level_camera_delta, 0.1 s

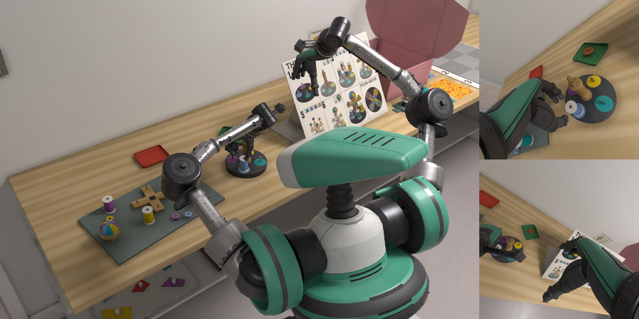R 193 638 1212, 0 100 0, -42 0 91, 96, tips 15 -12 123, 21 106 124, 4 106 125, -13 107 122, -28 104 102. L -3 869 1169, 0 100 1, 75 1 -66, 34, tips 14 -23 124, 24 -71 125, 6 -72 126, -10 -41 65, -22 -39 58. Base. Camera 960, 0 61 80, 100 1 0

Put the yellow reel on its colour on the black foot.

R500499499500500500500 L467487474500501500501t501502500i500498500m500499500r500500501l500500500 B500500500
